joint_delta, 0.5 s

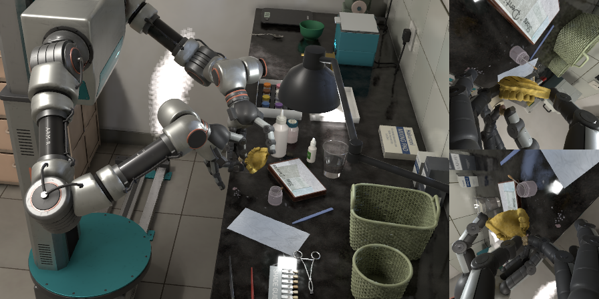R joints 16 61 -8 123 -111 66 7, 526 -284 114, 61 40 -69, -61 -31 -73, 6, tips 0 -11 145, 23 82 143, 0 12 147, -23 80 144. L joints 54 -8 -52 81 -142 65 35, 573 -264 113, 41 -67 -62, 71 -19 68, 69, tips 0 46 145, 23 -78 145, 0 -42 147, -23 -78 145. Torso joints 610. Camera 583 -1553 1000, -6 83 -56, 99 10 4

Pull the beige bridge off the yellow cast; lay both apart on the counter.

R445535552477550469487494t500505498i500500500m500490496r500500500 L490503505506501500513485t500476496i500499500m500535491r500499500
